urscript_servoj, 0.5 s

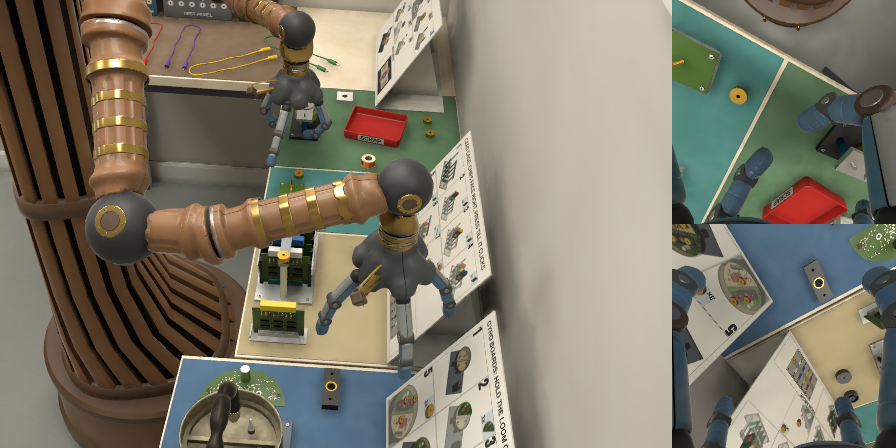R joints 102 53 -81 105 55 -105 -96, 445 -680 1013, 0 0 -100, 0 100 0, 195, tips 0 -110 179, 109 0 179, 0 109 179, -109 0 179. L joints 51 38 -111 121 36 -103 42, 415 34 886, 0 1 -100, -85 53 0, 43, tips 0 31 163, 146 0 158, 0 -31 162, -146 0 158. Torso joints 494. Base. Camera 143 -1465 1973, 19 72 -67, 98 -21 5
servoj([1.7861, 0.9316, -1.4188, 1.8243, 0.9641, -1.8382, -1.6675]) # right
rq_move(0) # right
set_thumb([0.000, -0.110, 0.179]) # right
set_index([0.109, 0.000, 0.179]) # right
set_middle([0.000, 0.109, 0.179]) # right
set_ring([-0.109, 0.000, 0.179]) # right
servoj([0.8876, 0.6636, -1.9330, 2.1162, 0.6289, -1.8000, 0.7324]) # left
rq_move(199) # left
set_thumb([0.000, 0.031, 0.163]) # left
set_index([0.146, 0.000, 0.158]) # left
set_middle([0.000, -0.031, 0.162]) # left
set_ring([-0.146, 0.000, 0.158]) # left
set_torso([0.494])
set_base([0.000, 0.000, 0.0000])

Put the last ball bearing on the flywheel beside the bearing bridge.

servoj([1.7858, 0.9314, -1.4187, 1.8255, 0.9643, -1.8389, -1.6665]) # right
servoj([0.5440, 0.5604, -1.8059, 1.9760, 0.5563, -1.7913, 0.7080]) # left
rq_move(198) # left
set_index([0.146, 0.000, 0.157]) # left
set_middle([0.000, -0.032, 0.163]) # left
set_base([0.000, 0.000, -0.0002])
